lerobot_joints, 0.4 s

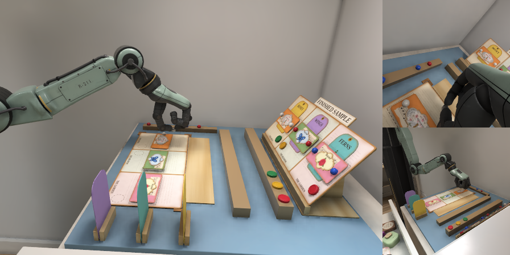R joints -3 8 107 -1 -76 1, 630 43 62, 4 0 -100, 100 3 4, 0, tips 22 41 128, 24 68 130, 8 52 81, -13 50 71. Torso joints 616. Camera 440 -684 378, 30 88 -37, 95 -31 4
{"j1.pos": -2.8, "j2.pos": 8.1, "j3.pos": 107.5, "j4.pos": -0.9, "j5.pos": -76.2, "j6.pos": 1.1, "grip.pos": 0, "thumb_x.pos": 22.1, "thumb_y.pos": 41.3, "thumb_z.pos": 128.4, "index_x.pos": 24.4, "index_y.pos": 68.3, "index_z.pos": 130.4, "middle_x.pos": 8.2, "middle_y.pos": 52.4, "middle_z.pos": 80.8, "ring_x.pos": -13.4, "ring_y.pos": 49.7, "ring_z.pos": 71.4, "t1.pos": 616.3}

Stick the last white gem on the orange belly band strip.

{"j1.pos": -0.1, "j2.pos": 1.6, "j3.pos": 113.0, "j4.pos": 0.6, "j5.pos": -75.7, "j6.pos": -1.1, "grip.pos": 0, "thumb_x.pos": 22.4, "thumb_y.pos": 44.3, "thumb_z.pos": 127.1, "index_x.pos": 24.6, "index_y.pos": 66.0, "index_z.pos": 129.4, "middle_x.pos": 8.2, "middle_y.pos": 52.4, "middle_z.pos": 81.1, "ring_x.pos": -13.4, "ring_y.pos": 49.7, "ring_z.pos": 71.3, "t1.pos": 616.4}
